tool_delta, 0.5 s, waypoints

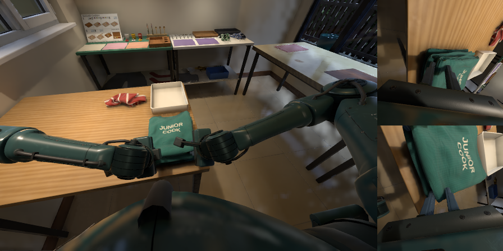R 16 426 293, -29 80 53, -8 -57 82, 26. L -130 424 263, -4 82 58, -16 -57 80, 26. Base. Head -10 46. Camera 1312, 0 72 69, 100 0 0

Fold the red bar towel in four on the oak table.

R510509458512500501500 L498508457512500499500 B500500500
